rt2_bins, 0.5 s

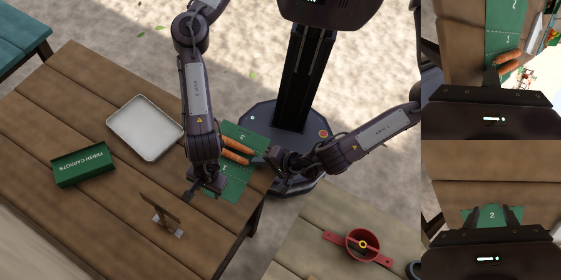R 604 -201 43, 0 0 -100, -20 -98 0, 53. L 455 -86 16, -16 -76 -63, -15 -62 77, 0. Base. Camera 984 -43 1082, -46 -17 -87, -29 96 -3

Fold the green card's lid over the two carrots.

0 128 127 102 130 128 126 132 128 128 128 128 128 128 255 128 128 128
